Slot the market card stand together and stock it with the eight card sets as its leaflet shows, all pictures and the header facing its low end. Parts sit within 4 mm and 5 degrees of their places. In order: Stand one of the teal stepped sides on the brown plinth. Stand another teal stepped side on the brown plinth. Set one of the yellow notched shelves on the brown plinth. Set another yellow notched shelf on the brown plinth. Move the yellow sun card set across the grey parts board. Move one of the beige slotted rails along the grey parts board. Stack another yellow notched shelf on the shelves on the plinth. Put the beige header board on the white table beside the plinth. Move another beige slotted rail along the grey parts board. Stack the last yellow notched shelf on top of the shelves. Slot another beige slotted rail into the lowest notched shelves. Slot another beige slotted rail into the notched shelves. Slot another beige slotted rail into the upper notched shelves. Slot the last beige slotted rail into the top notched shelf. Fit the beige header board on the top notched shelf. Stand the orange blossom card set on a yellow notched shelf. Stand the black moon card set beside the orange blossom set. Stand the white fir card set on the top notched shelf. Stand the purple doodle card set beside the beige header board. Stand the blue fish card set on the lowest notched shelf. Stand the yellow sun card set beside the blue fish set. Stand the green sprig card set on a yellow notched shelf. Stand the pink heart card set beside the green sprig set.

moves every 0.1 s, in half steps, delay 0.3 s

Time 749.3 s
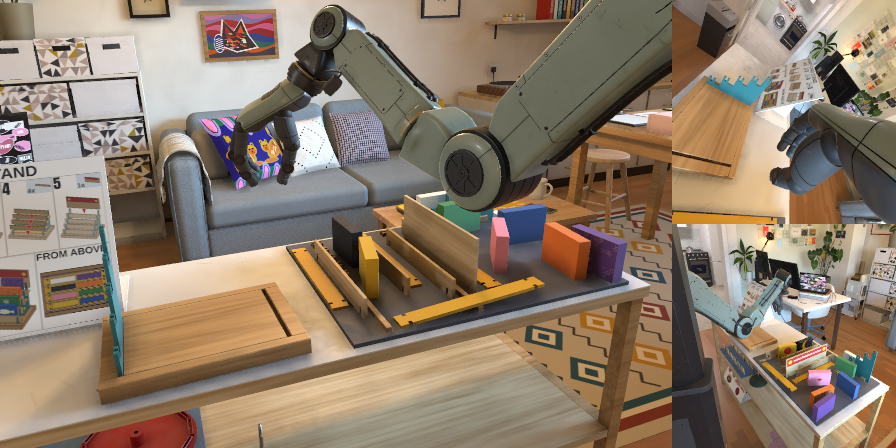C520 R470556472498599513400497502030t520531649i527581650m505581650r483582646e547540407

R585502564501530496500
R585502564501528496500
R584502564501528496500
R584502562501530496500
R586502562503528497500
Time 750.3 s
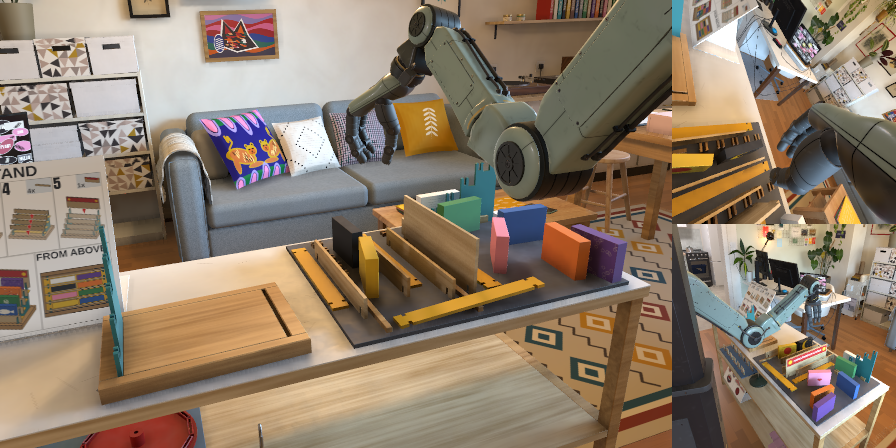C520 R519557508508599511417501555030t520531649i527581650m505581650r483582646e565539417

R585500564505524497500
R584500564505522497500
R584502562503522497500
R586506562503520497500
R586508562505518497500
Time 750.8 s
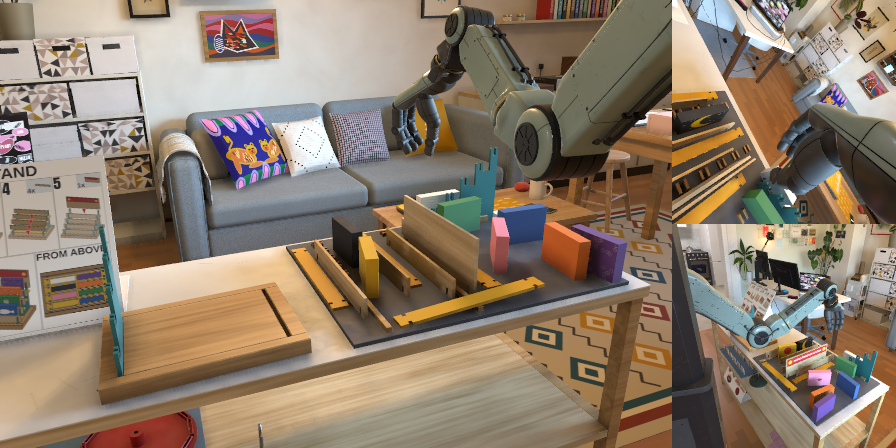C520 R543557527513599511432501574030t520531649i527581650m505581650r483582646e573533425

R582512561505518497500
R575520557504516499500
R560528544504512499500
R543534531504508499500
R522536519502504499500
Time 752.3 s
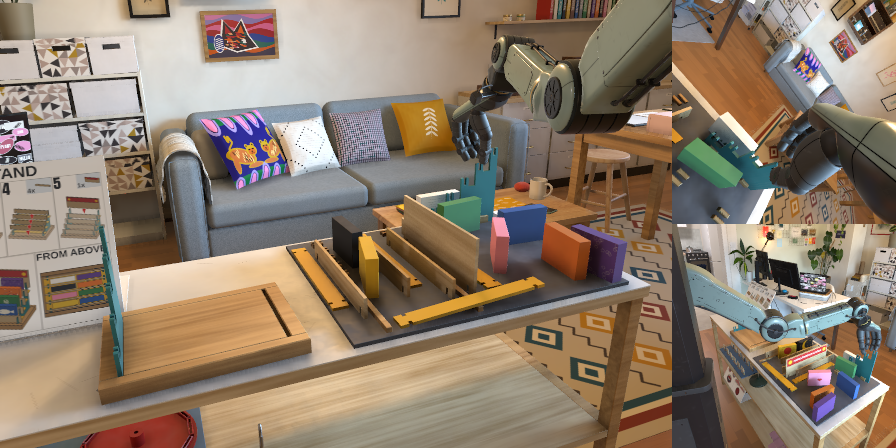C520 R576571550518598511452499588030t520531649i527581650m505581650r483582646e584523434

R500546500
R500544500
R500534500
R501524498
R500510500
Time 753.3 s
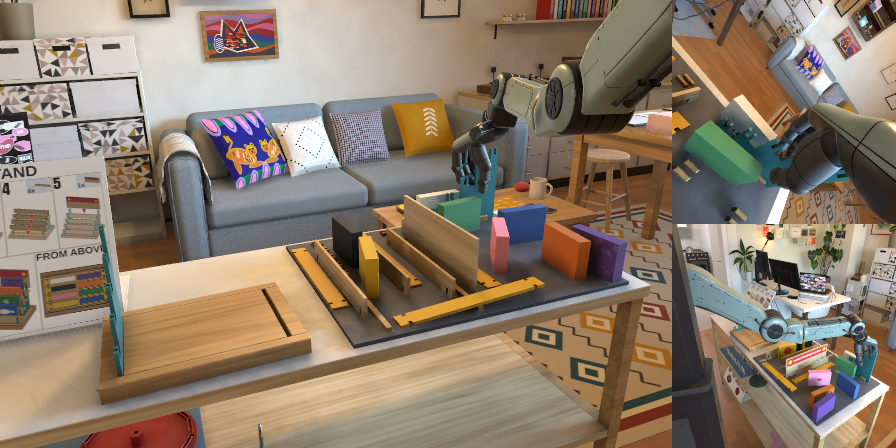C520 R576587550518598511452499588030t520531649i527581650m505581650r483582646e584523434

Rt500506500i500494500m500495500r500494500
Rt500505500i500494500m500495500r500494500
Rt500505500i500494500m500495500r500494500
Rt500505500i500494500m500494500r500494500
Rt500505500i500494500m500494500r500494500
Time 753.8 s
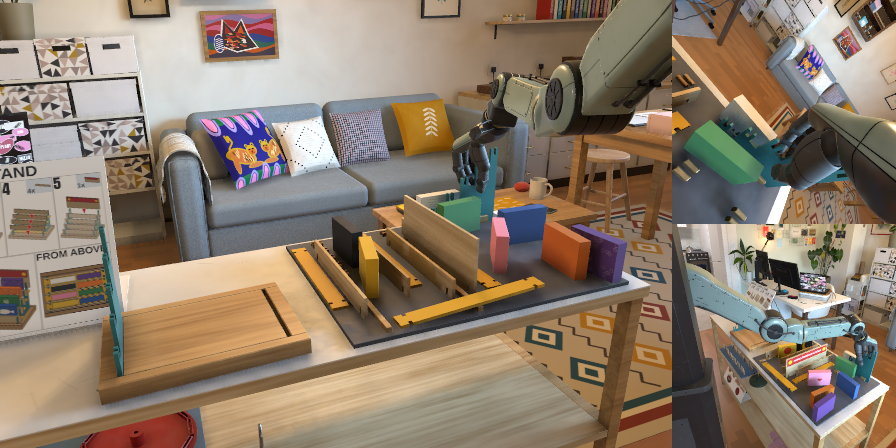C520 R576587550518598511452499588016t520539649i527574650m505575650r483574646e584523434

Rt500505500i500494500m500494500r500494499
Rt500501500i500499500m500494500r500495499
Rt500506498i500495498m500499499r500495500
Rt501516494i499490496m501498498
Rt502526490i499485494m501496497
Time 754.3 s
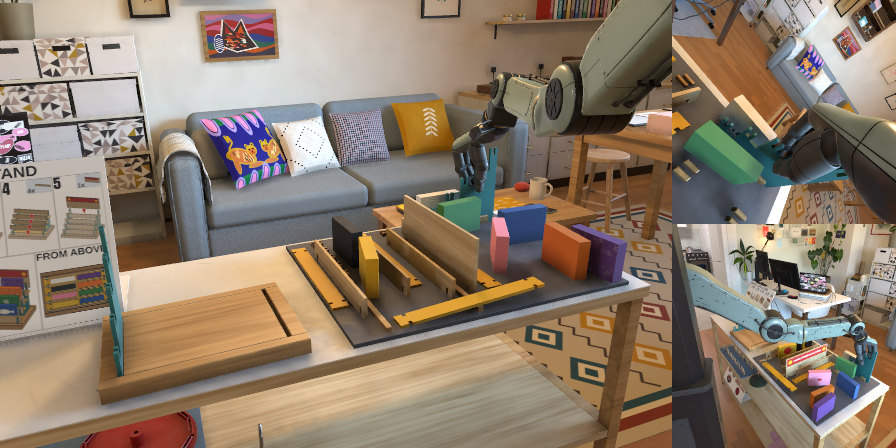C520 R576587550518598511452499588003t520544650i528568651m505566650r483565645e584523434

Rt503527488i499483493m501494496r501495498
Rt502526489m500493497
Ri499482493
Rr501495498
Rm501494497
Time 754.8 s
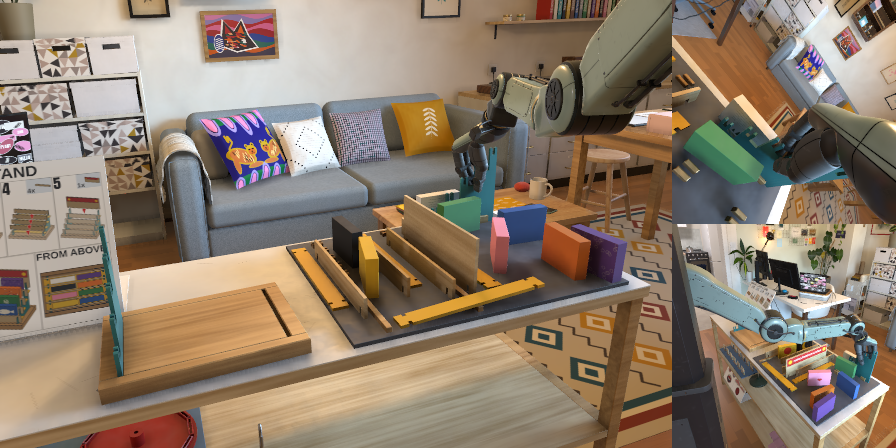C520 R576587550518598511452499588000t520547648i528567650m506565649r483562646e584523434

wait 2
R498490499
R498478499
R500466500
R501458498
R500458500
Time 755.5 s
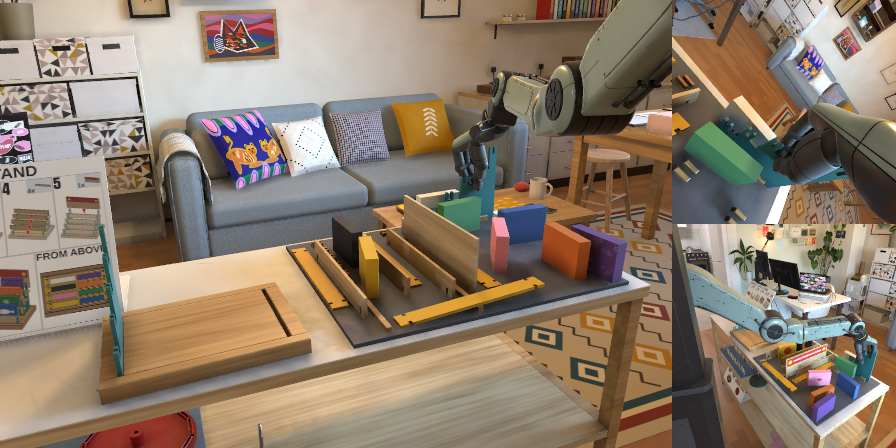C520 R576585550518598511452499588000t520547649i528567651m506564649r484561646e584523434

R500468500
R500482500
hold
Rm500495498
hold
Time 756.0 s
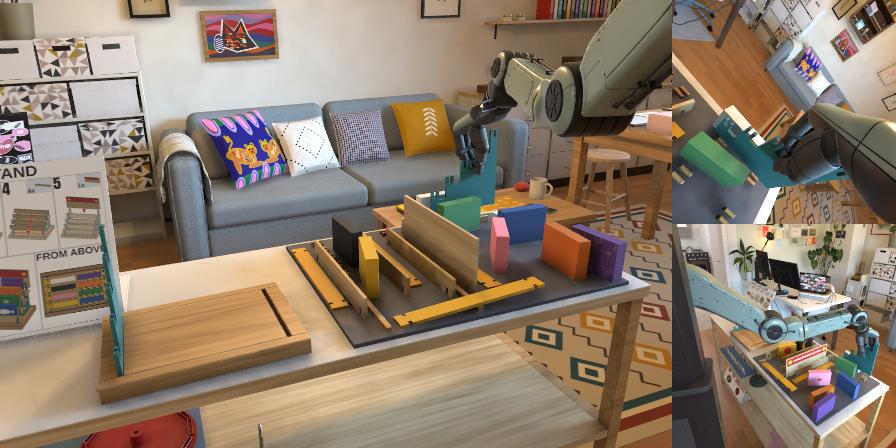C520 R576576550518598511452499588000t521547649i528567651m506564649r484560646e584524434

R500494500
R499474498500496500500
R493452494498492499500
R484432483498488501500
R469420472498484501500
R453428455496480501500
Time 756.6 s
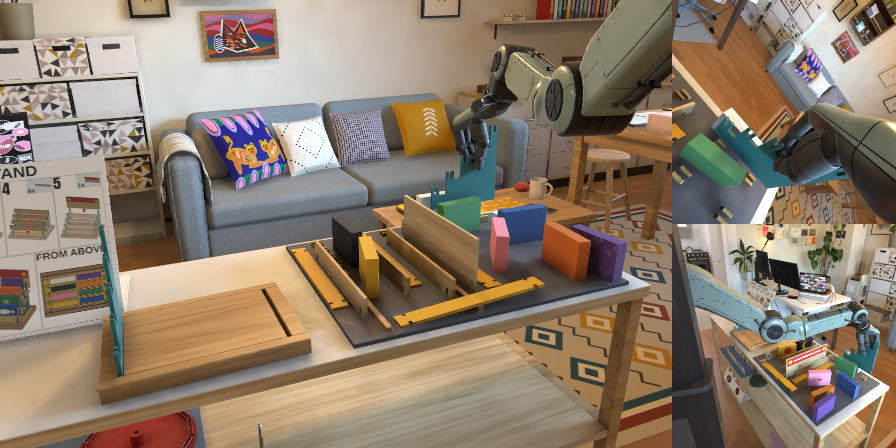C520 R576571550518598511450500586000t521547649i528567651m505564649r484560646e584523434

R438442442493476502500
R429462436493474502500
R424476432493472502500
R423490430493470502500
R423498428495468503500
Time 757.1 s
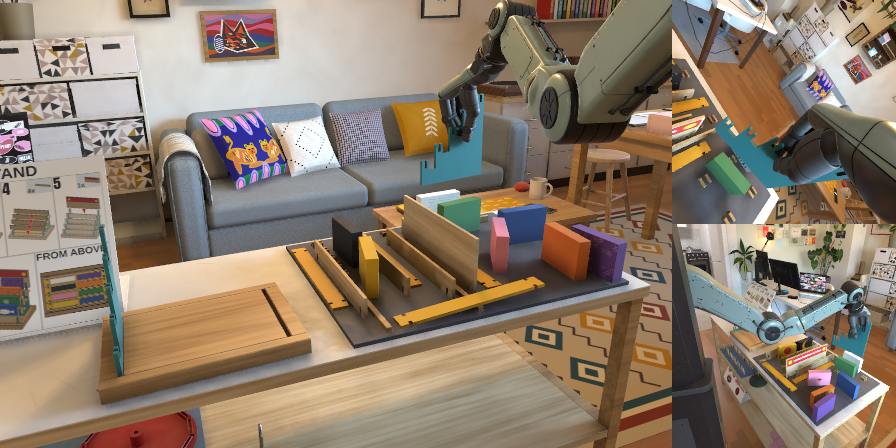C520 R561553537514598512433501575000t521547649i528567651m505564649r484560646e581527431

R423504428495468503500
R421506429493468502500
R421506429493466502500
R423506428494464505500
R423508428494464505500
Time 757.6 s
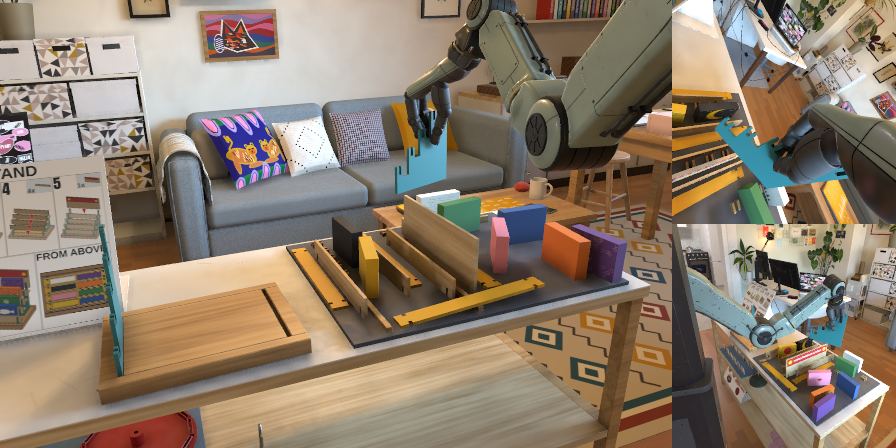C520 R540552517510599512414502552000t521547649i528567651m505564649r484560646e574534424

R421506427495464503500
R421506427497464503500
R423506428497464503500m500496498r501495497
R423508428497464503500
R421508427499464504500
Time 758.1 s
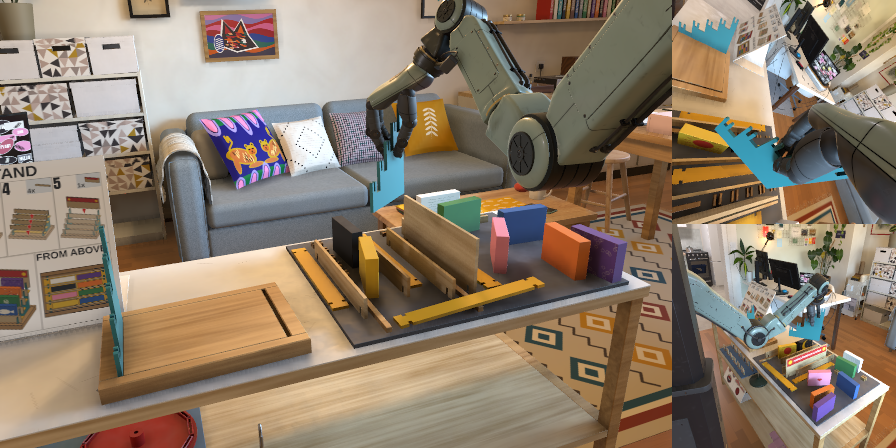C520 R518554497503599511402501520000t521547649i528567651m505564649r484560646e567538418

R421506429499466504500
R423506430499468502500
R423508428499468502500
R423510428499468504500
R424514430499470504500
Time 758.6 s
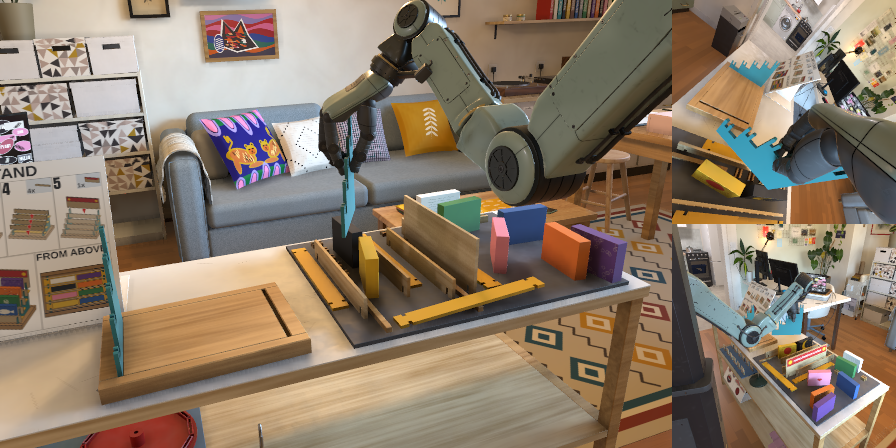C520 R496556478498599512401499487000t521547649i528567651m505564649r484560645e558541412

R426520431499474502500t500525490i498481492
R428530433501476502500
R432538439501478502500
R447548451501482502500
R463552464501486502500
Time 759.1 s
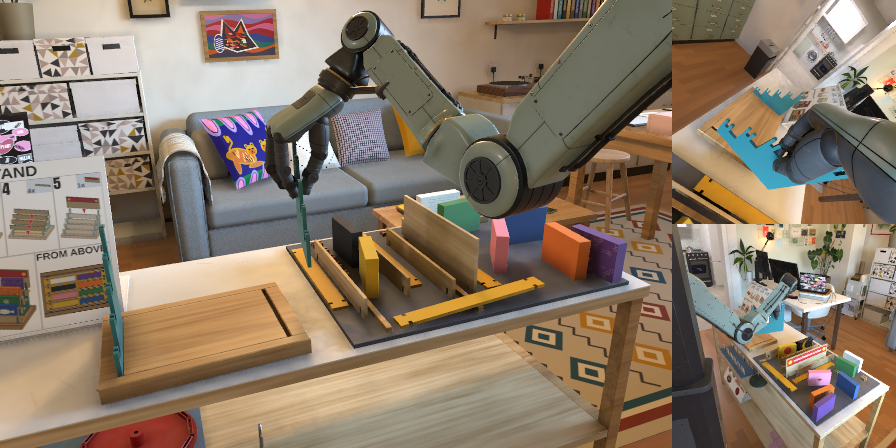C520 R475561458493599511408498460000t521547649i527567651m505564649r484559645e549542405

R479550479499490502500
R492544491499492502500
R497540497
R501532498
R500518500
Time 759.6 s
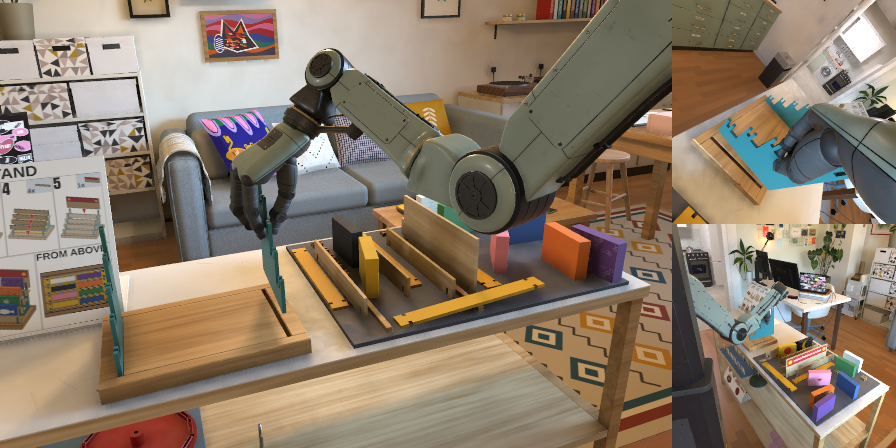C520 R466575449490599510414497448000t521547649i526567651m505564649r484559644e546544400

hold
Rt499525490m500497499r501497499
hold
hold
R501498498499498498500
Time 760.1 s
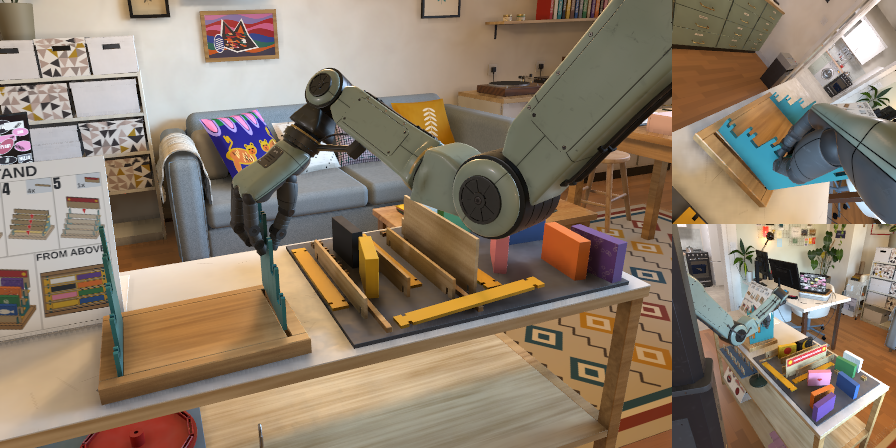C520 R465579449490599510415497448000t521547649i526567651m505564649r484559645e547545399

R500496500497494497500
R498496499495492496500
R498496499495494496500
hold
hold
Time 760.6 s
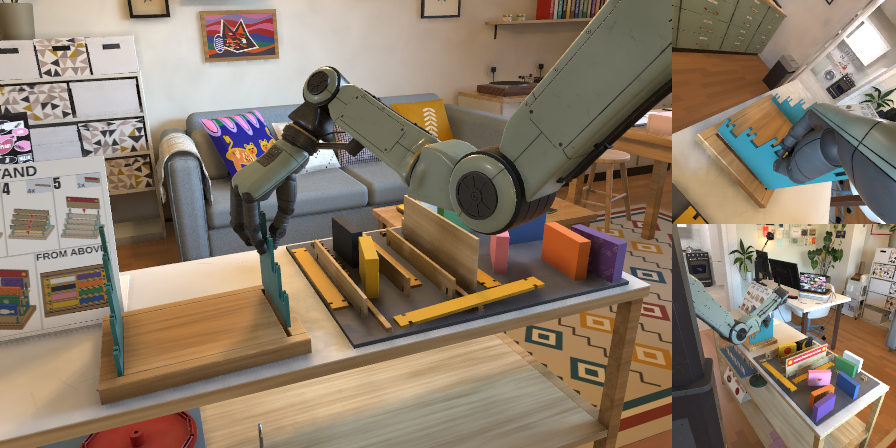C520 R465579449492599508417497445000t520547649i526567651m505564649r484560645e545543401

hold
R500504500
R500508500502502501500
R500510500
R501510498
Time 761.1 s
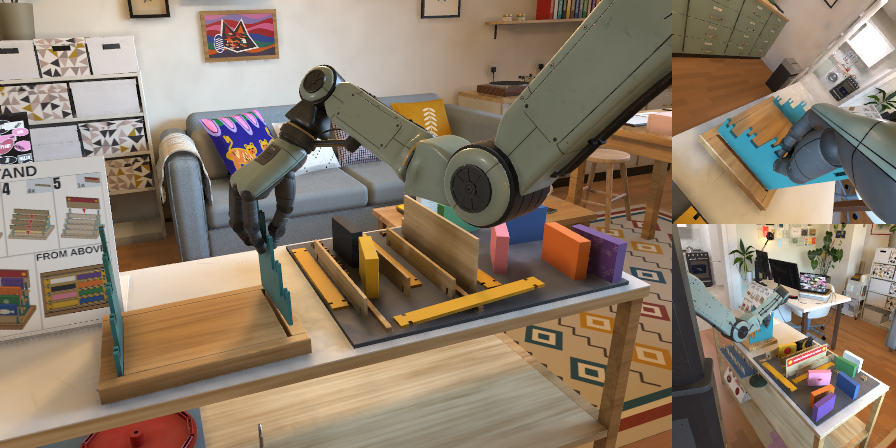C520 R465579449492599507417497444000t520547649i526567651m505564649r484560645e544542402

R501512498
R500512500
R497508503
R496504505
R499502502503500503500
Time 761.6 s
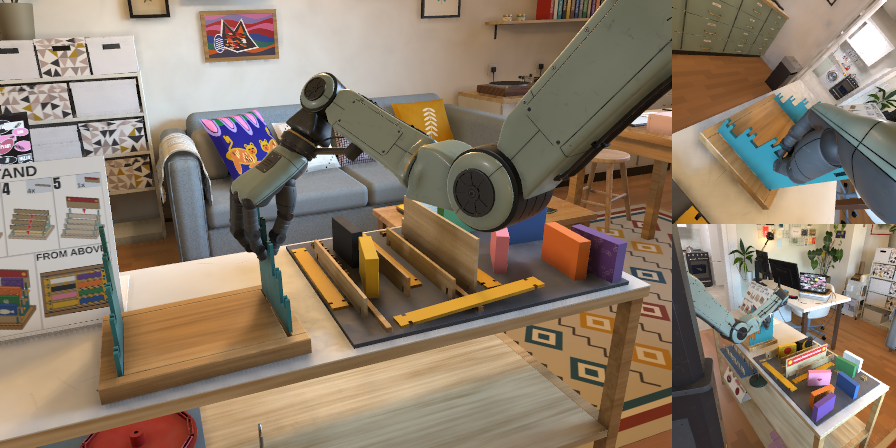C520 R465582449492599507417498445000t520547649i526567651m505564649r484560645e545543401

R503504497505500504500
R504506493506500502500
R502506492506500502500
R502510494
R501512496502500501500
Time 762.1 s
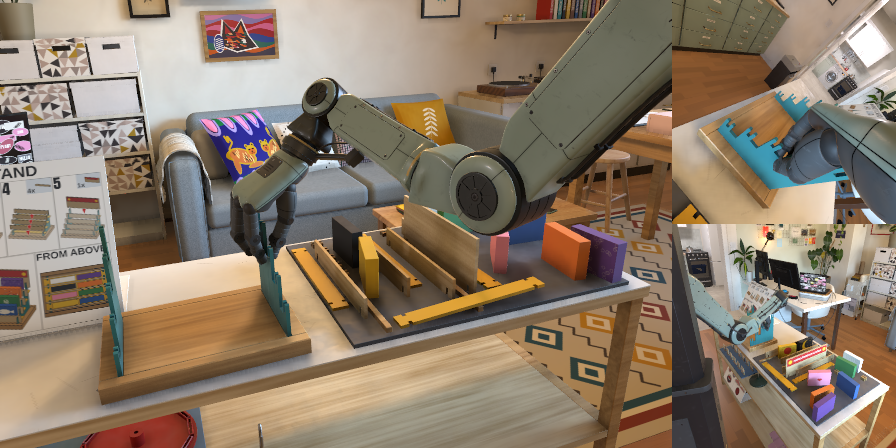C520 R465584449491599510417498445000t520547649i526567651m505564649r484560645e546544399

R500510500
R500506500
hold
Rt498524490i500480492r500497498
hold
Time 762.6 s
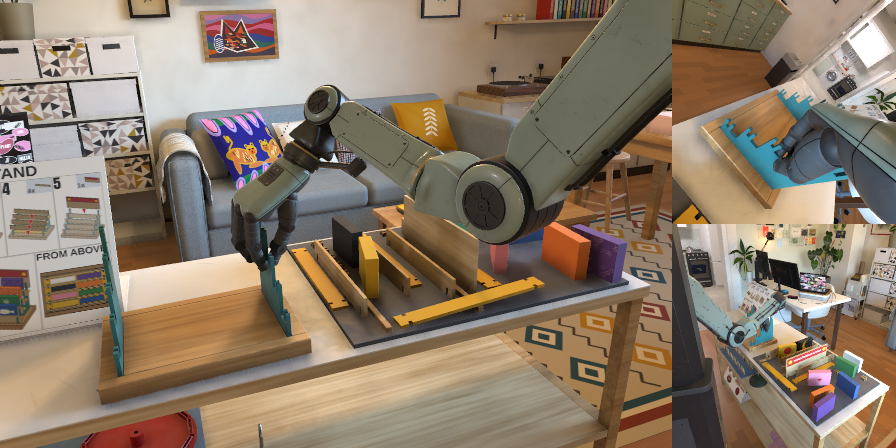C520 R465586448490599512417498445000t520547649i526567651m505564649r484560645e547546397

hold
Rt499513495i500490496m500499499r500499499
Rt501500500i499500500m500499500r501500500
Rt500499500m500501500
Ri500501500r500501500
Rt499500500m500502500r500501500
R500502500i500501500r500502500
Rt500496499i500505499m500505500r500505500
Rt500491499i500510500m500509500r500508500
Rt500491500i501508499m500509500r499514501
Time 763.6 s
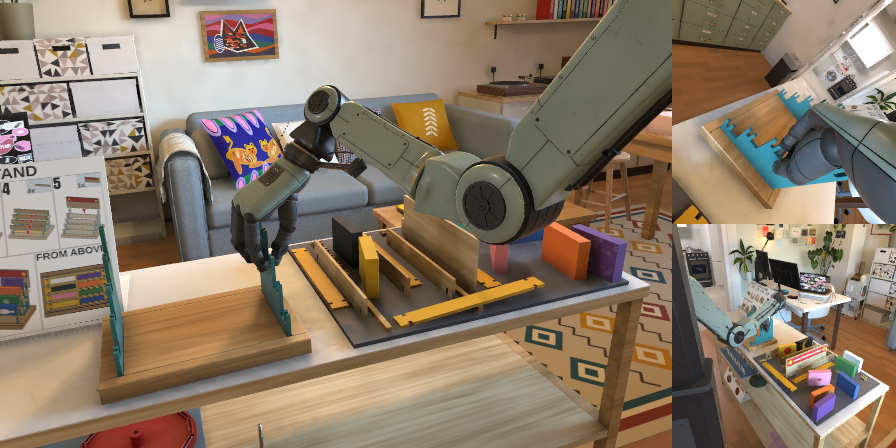C520 R465586448490599512417498445004t520544649i526569651m505566650r484561645e547546397

Rt499494500i501504499r500510500
Ri501499499r500507500
Ri500499500r500503500
R500490500
R500474500
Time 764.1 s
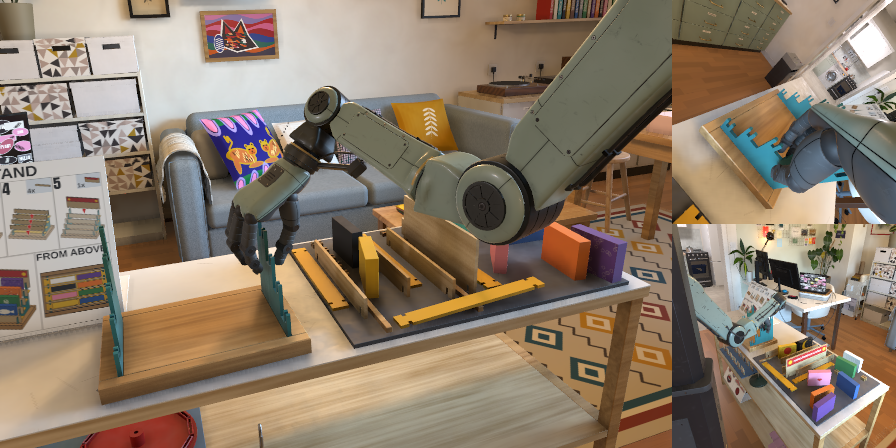C520 R465587448490599512417498445022t520535648i527578650m505576650r484575645e547546397

R500454500
R500436500
R500436500
R500448500
R500466500
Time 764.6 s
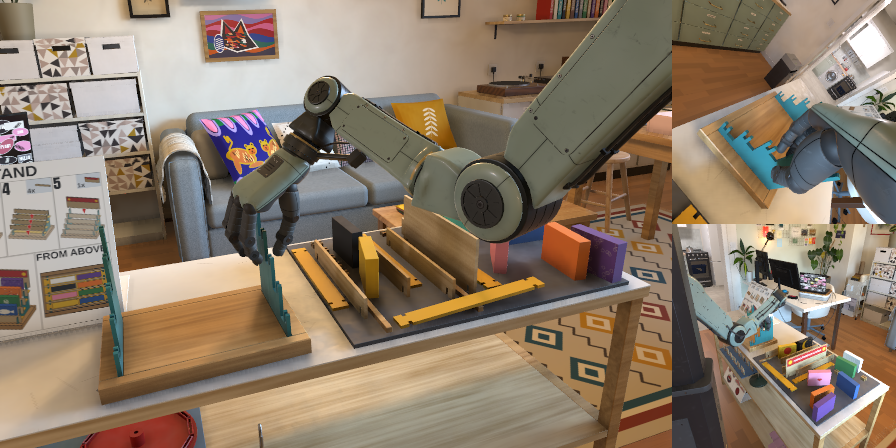C520 R465579448490599513417498445022t519535648i527577650m505576650r484577645e546545399

hold
hold
hold
hold
Rt500499501i500502501m501501500
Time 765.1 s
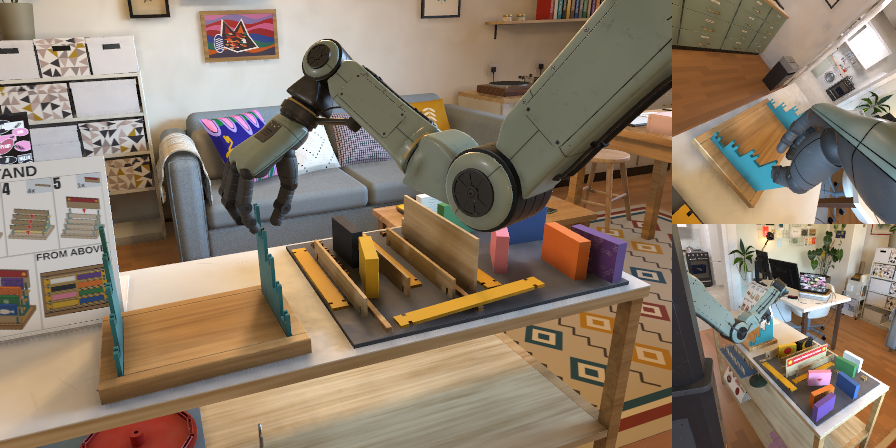C520 R465569448490599512417498445022t519535648i527577650m505576650r484577645e545543400

Rt500489503i501514503m501508502r500494497
Rt500472503i502527503m501523503r501479482
Rt501464500i503539499m502536502r502470459
R500498500t501465497i502530498m502538499r503477448
Rt500477496m502527497r501494460
Ri501508497r500502477
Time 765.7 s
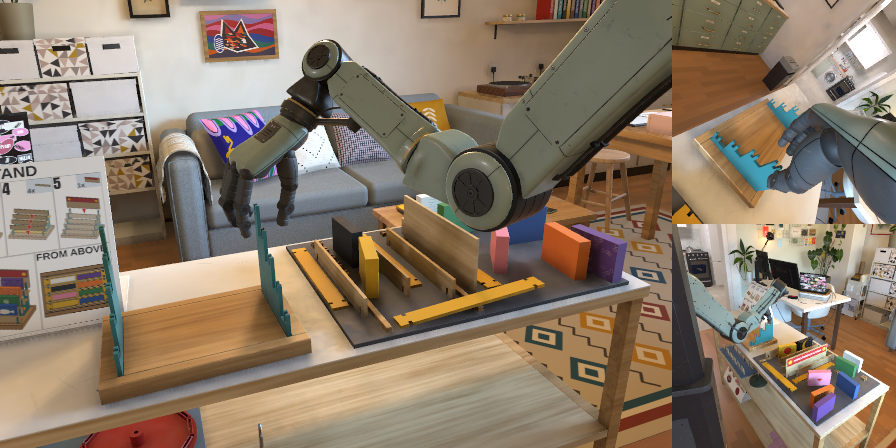C520 R465569448490599512417498445073t519510652i529605653m506599653r485555624e545543400

Rr500502490
hold
hold
hold
hold
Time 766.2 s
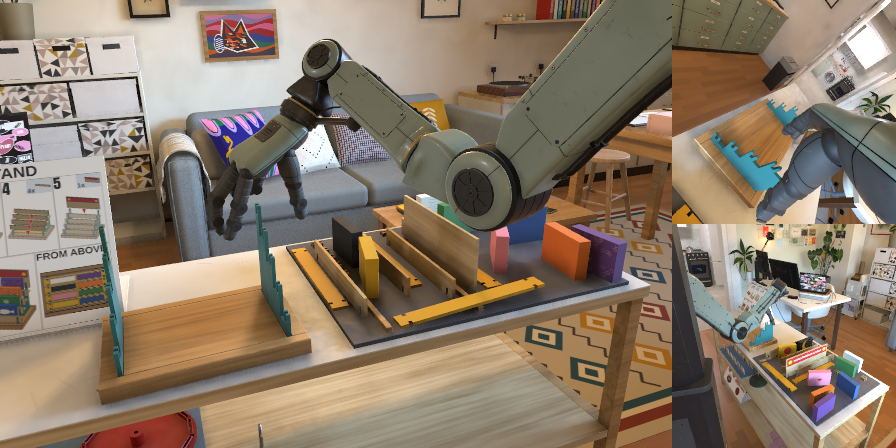C520 R465569448490599512417498445115t519487648i530620651m508626650r487548580e545543401

R517486499498508499500t500502501i500501499m500497500
R538474497498520501500t500506501i500497499m500494500
R566480496498532501500t500509501i500495499m500491500
R587496494496542501500t500511501i501493499m500490500
R591508495495548503500t500509500i501493499m500489500
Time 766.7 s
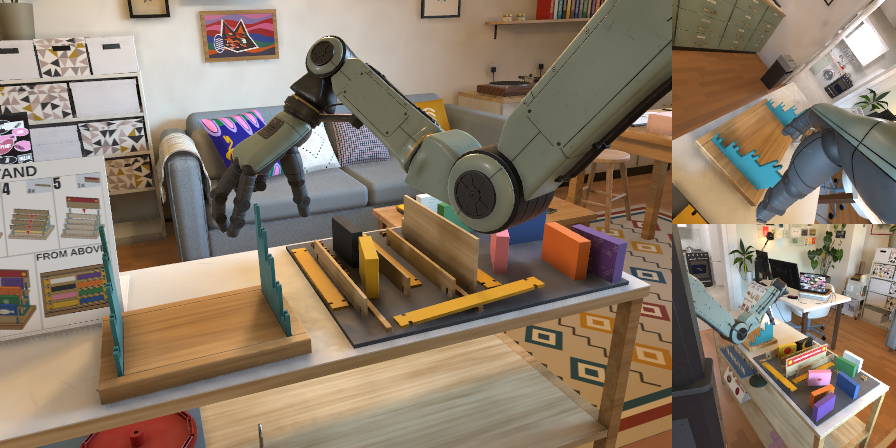C520 R469566448490599512413497451112t519489648i530618651m508623650r487548580e547545399

R588514497496552501500t500506500i500491500m500489500
R583518495494554500500t500503498i500490500m500489500
R576518495496554501500t500503498i500489500m500489500
R576520497496554499500t500506500i500489500m500489500
R574520496496554499500t500509500i500489500m500489500
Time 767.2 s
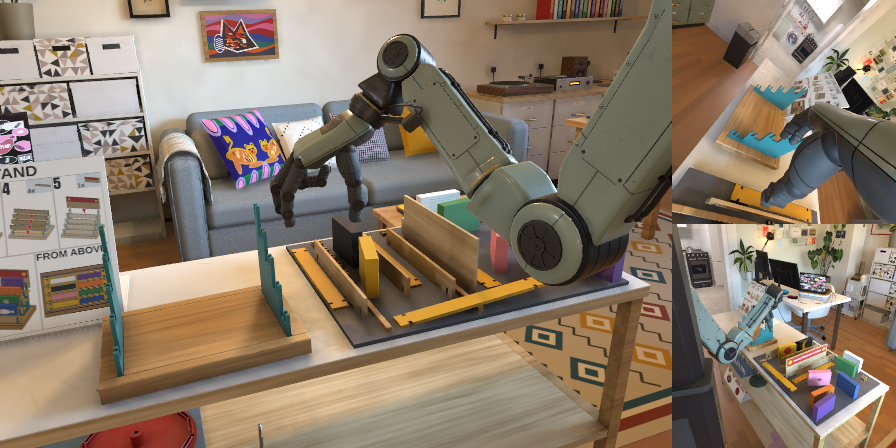C520 R493568447494599511400494496084t519502649i531605650m508606650r487548580e565557384

R572522496498554499500t500510500i500490500m500489500
R572524496498554499500t500511500i500495500m500495500
R574526496500554500500t500511500i500496500m500495500
R574530496500554500500t500511500
R572538496500552500500t500502500i500496500r500500499
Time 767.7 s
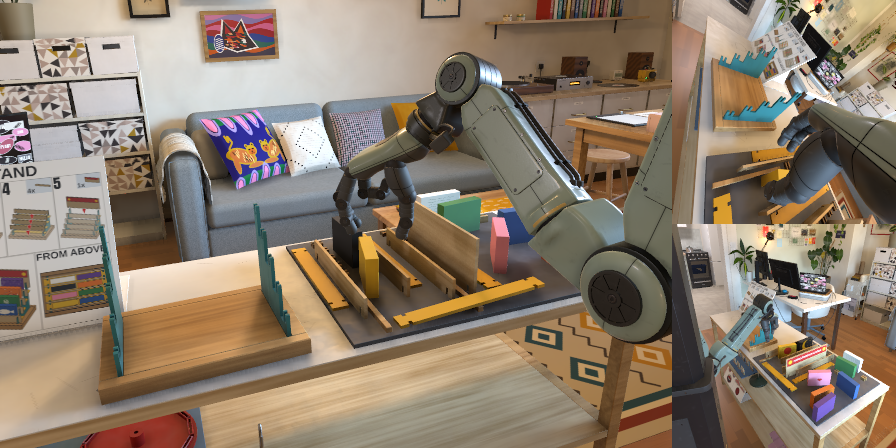C520 R514573446498600510412494546056t520514649i531589650m508589650r487548580e577563366

R572544496501552498500t501509499i499493499m500494499r500500497
R572554496501552498500t500501500i500500499m501500500r500501500
R563564498502548499500t500502500i500501500m501500500r500500501
R544566498502538499500i501504500m500503500
R525562499501526498500
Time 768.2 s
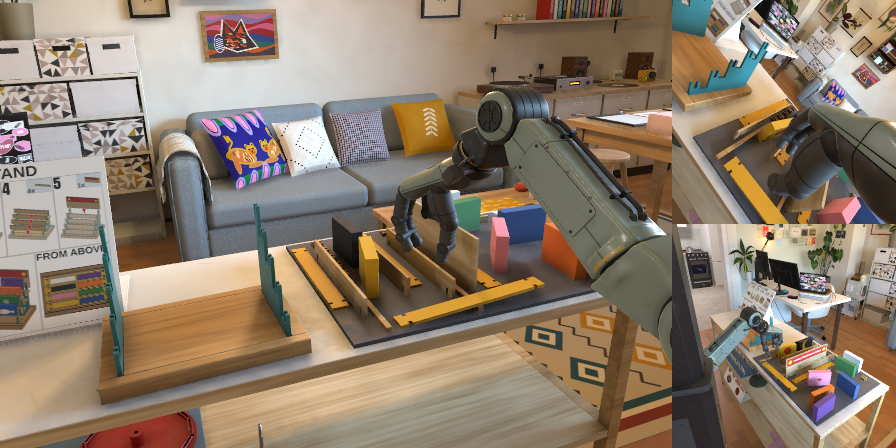C520 R532583445501600509442494581039t520525648i530583650m508584649r487548578e585564350

R513552500501516498500t500501500i500501500
R504540499
R501524498
hold
hold
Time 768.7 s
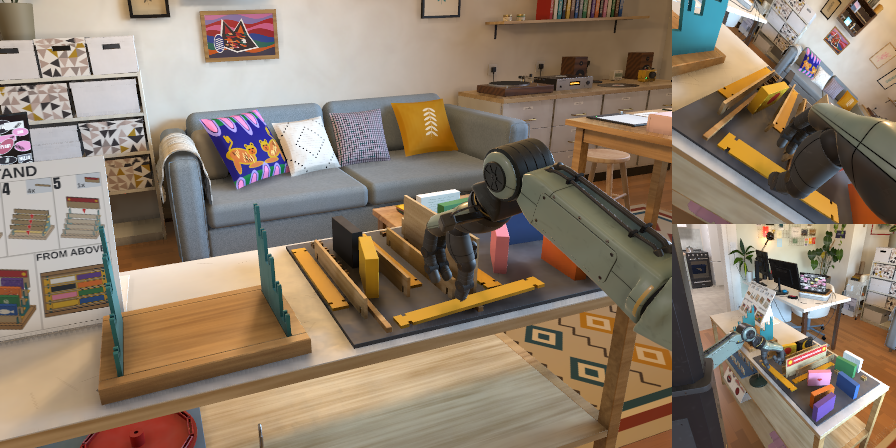C520 R541599444504600508466493594042t520526649i531587650m508587649r487548580e591563338

hold
R501518502496502499500
R503534505494502498500
R501532502
R500524500
R501512498
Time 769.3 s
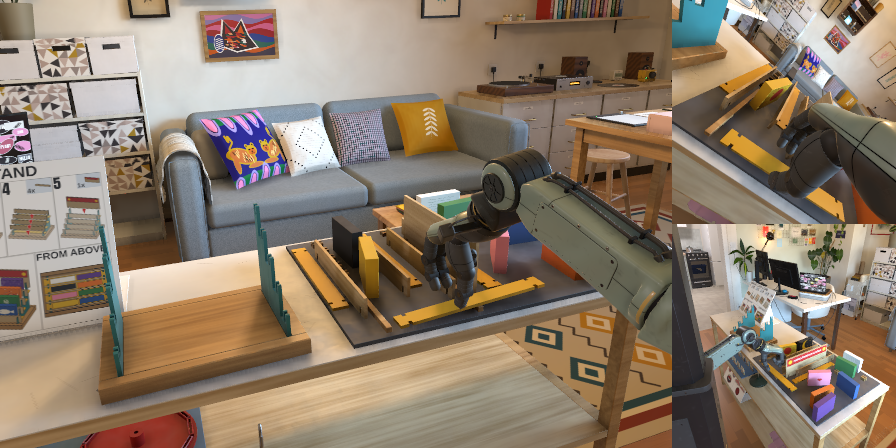C520 R542603444505600507466495594042t520526649i531587650m508587649r487548580e591563338

hold
R500500500
Rt500502500i500499500m500499500
Rt500505500i500496500m500496500
hold
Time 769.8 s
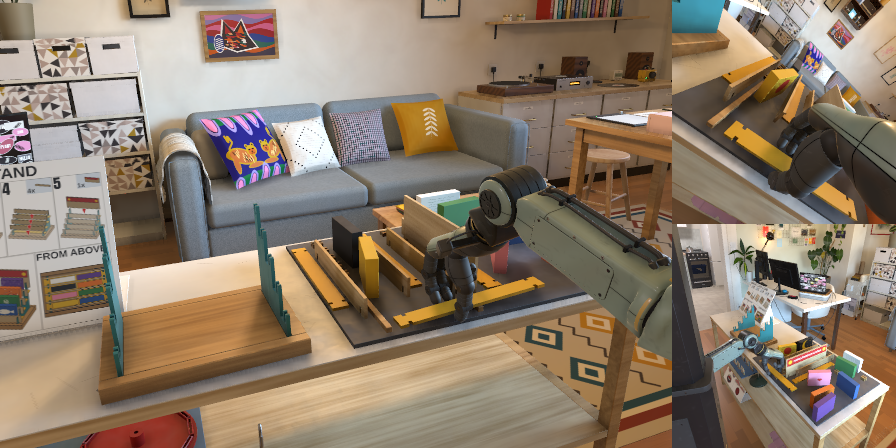C520 R542608445505600506466496594042t520526649i531587650m508587649r487548580e591563338

Rt500504500i500496500m500496500
Rt500499500i500496500m500496500
Ri500496500m500496500
Ri500496500m500496500
Ri500496500m500496500
Ri500496500m500496500
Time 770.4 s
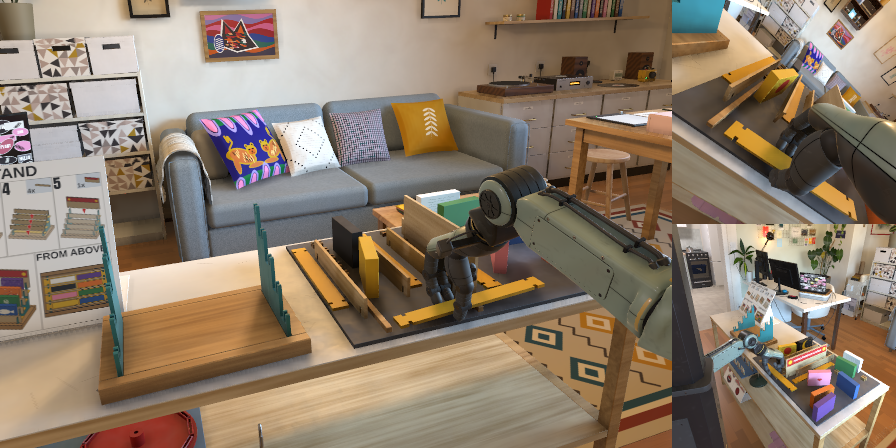C520 R542608444505600506466496594033t520529649i531581650m508582649r487548580e591563338

Ri500496500m500496500
Ri500496500m500501500
Ri500495500m500501500
Rt500505500i500499500m500499500
Rt500510498i499498499m500495499r500500498
